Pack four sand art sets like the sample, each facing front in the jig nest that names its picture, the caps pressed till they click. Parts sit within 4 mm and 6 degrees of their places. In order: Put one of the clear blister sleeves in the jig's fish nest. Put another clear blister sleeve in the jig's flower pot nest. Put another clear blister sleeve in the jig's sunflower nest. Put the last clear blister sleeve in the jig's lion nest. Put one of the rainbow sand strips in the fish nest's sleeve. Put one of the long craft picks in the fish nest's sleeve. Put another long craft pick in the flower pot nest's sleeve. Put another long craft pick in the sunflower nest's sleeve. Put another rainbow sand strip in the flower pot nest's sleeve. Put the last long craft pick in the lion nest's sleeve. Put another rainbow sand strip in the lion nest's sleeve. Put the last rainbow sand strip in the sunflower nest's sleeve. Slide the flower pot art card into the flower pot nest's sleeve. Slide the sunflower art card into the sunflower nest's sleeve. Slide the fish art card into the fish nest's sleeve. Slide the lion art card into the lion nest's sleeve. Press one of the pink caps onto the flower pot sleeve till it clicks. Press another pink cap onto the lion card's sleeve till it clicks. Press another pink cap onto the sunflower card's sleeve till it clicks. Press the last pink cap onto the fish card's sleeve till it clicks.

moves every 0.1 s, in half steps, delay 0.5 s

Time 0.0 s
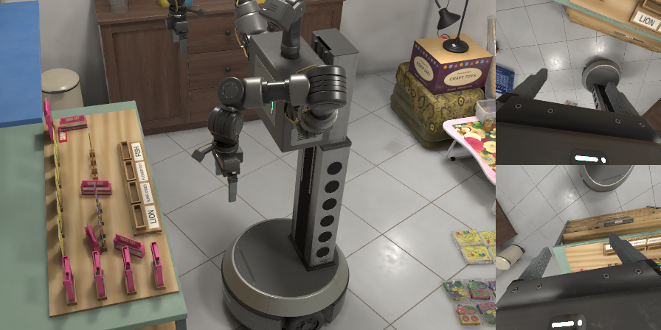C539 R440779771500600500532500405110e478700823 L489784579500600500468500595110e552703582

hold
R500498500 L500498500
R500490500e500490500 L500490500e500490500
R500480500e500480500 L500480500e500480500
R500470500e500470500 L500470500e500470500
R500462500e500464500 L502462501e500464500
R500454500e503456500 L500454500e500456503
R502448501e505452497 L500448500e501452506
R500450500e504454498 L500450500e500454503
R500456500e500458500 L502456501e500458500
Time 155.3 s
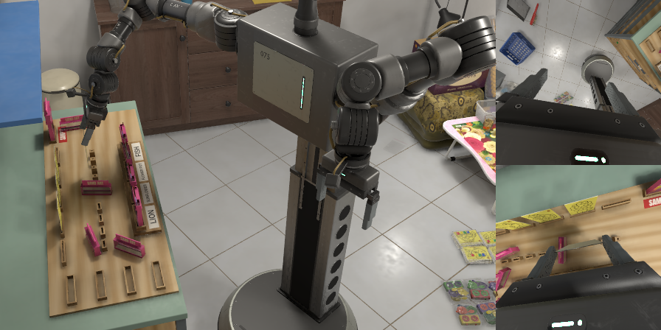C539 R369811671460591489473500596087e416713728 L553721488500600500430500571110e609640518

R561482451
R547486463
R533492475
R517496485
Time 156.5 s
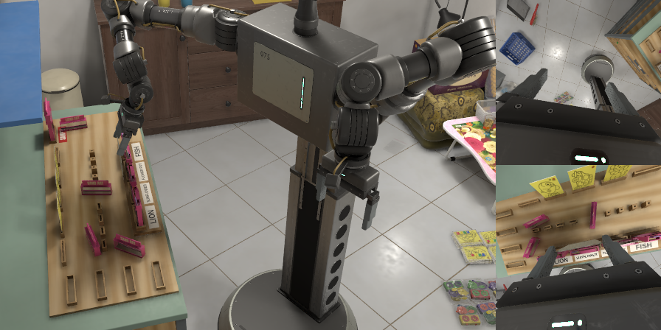C539 R400800647462592489473500596087e402712704 L553721488500600500430500571110e609640518

R508500503
R515500504
R519502505
R519502505501502498500
R521502506e494496485
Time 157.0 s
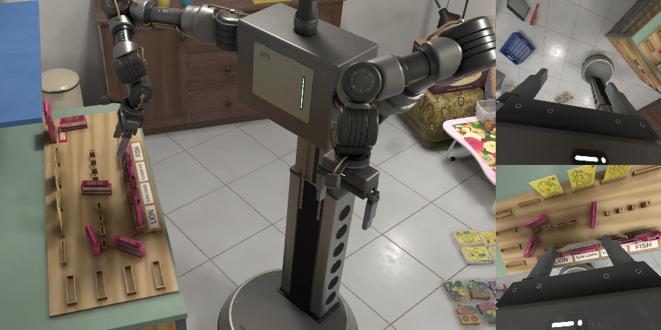C539 R400800646462592489473500596087e402711704 L553721487500600500430500571110e609640518

R519504505e493496487
R512512504
R506520502
R502516501
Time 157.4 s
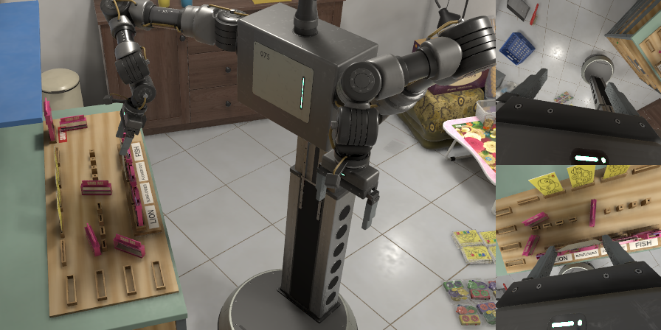C539 R403801647462592489473500596087e402712703 L553721488500600500430500571110e609640518

hold
hold
hold
hold
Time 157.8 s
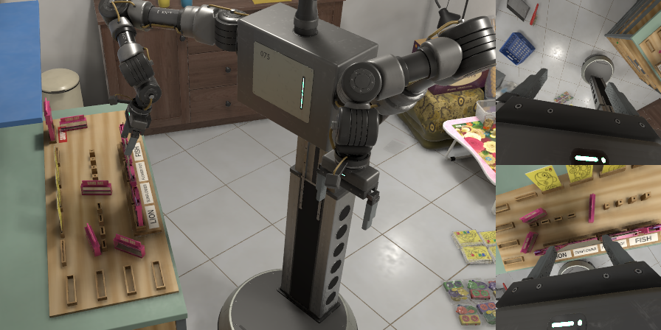C539 R406802648462592490473500596087e401712701 L553721487500600500430500571110e609640518

hold
R498500499
hold
hold
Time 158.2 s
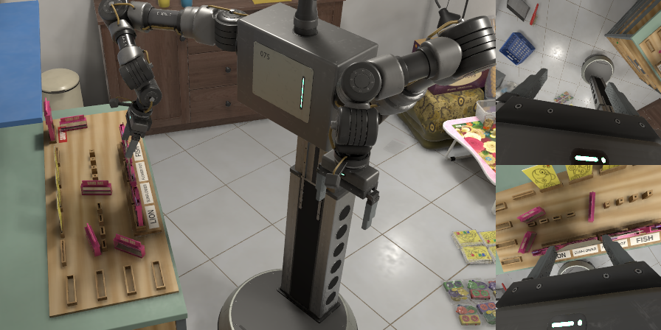C539 R406804648462592490473500596087e401713701 L553721488500600500430500571110e609640518

hold
R501522498
R503546500
R502566501
R499576502
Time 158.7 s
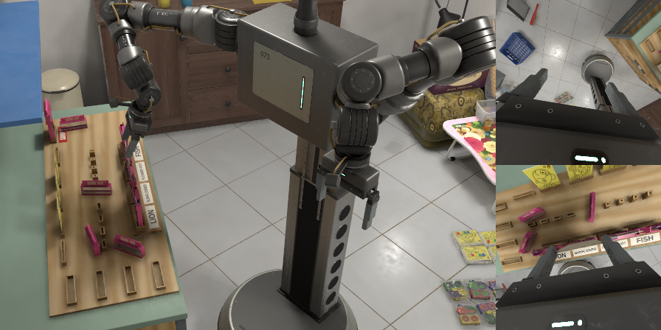C539 R406804648462592490473500596087e401713701 L553721488500600500430500571110e609640518

R499576502
R500564500
R503544500e502520497
R503528500
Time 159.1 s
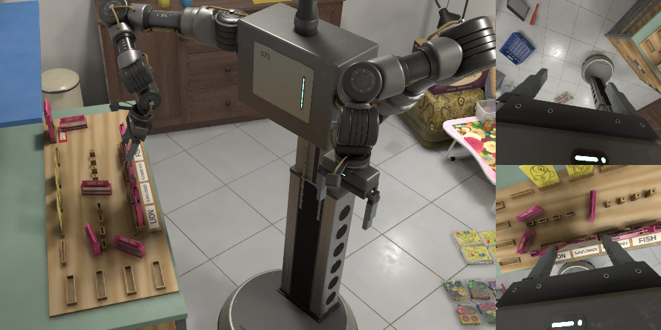C539 R407810648462592490473500596087e401718700 L553721488500600500430500571110e609640518

R500512500
hold
hold
hold
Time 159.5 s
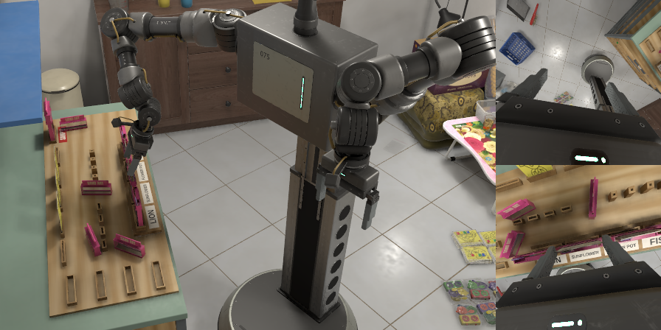C539 R406825648462592490474499596087e402725700 L553721488500600500430500571110e609640518

R500500500500500500514
hold
hold
hold
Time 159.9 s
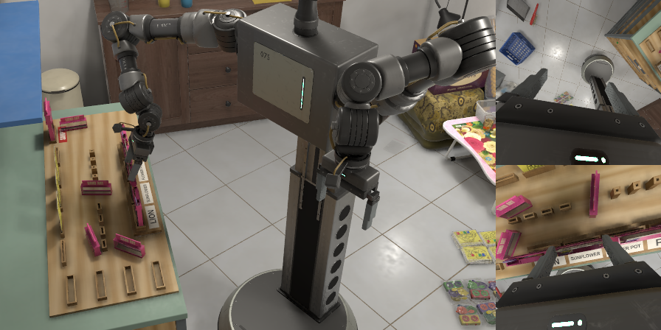C539 R406827648462592490473500596087e402726700 L553721487500600500430500571110e609640518

hold
hold
R502494501
R500482500
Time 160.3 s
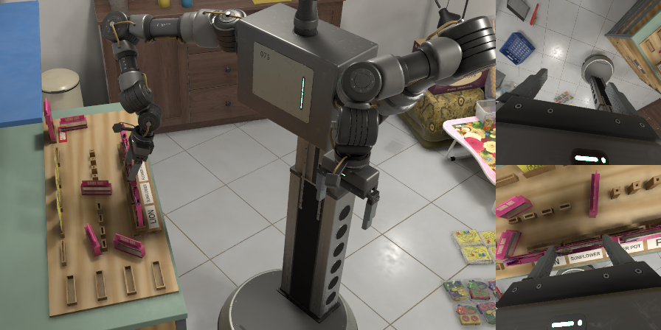C539 R406827648462592490473500596095e402726700 L553721488500600500430500571110e609640518

R500474500
R500474500
R495474493
R483474486
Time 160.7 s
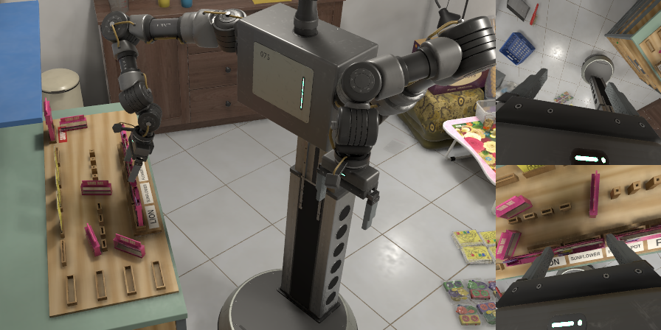C539 R406827648462592490473500596101e402726700 L553721488500600500430500571110e608640518

R469480475
R456494465
R443506453500500503500
R429514444
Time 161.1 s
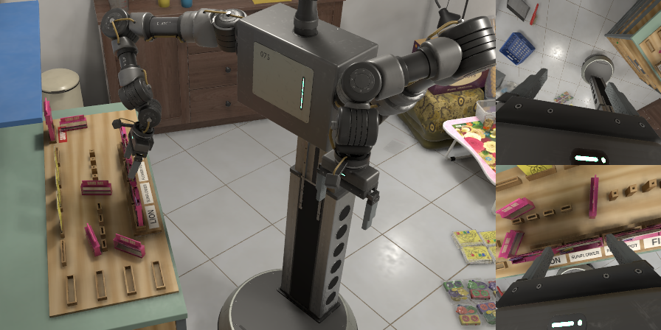C539 R406822648462592490473500596101e402723701 L553721488500600500430500571110e608640518

R423516439499500502500e490500449
R420518437499500502500e490504444
R421520435e490510444
R423522437499500502500e493514441
